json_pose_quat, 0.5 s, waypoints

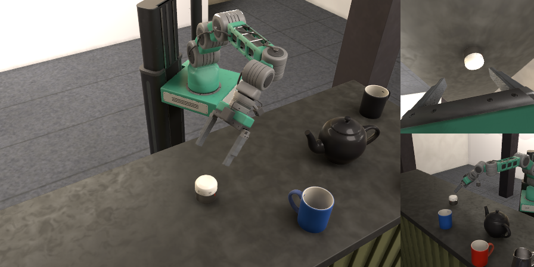R 402 -559 1113, -23 -63 -74, 94 -34 0, 110. Camera 809 -1349 1899, -39 68 -63, 87 49 -1
{"arm": {"position": [0.402, -0.559, 1.113], "rotation": [0.206, 0.765, 0.535, -0.293], "gripper": 0.110}}

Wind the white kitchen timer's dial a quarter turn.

{"arm": {"position": [0.397, -0.545, 1.125], "rotation": [0.204, 0.766, 0.533, -0.295]}}
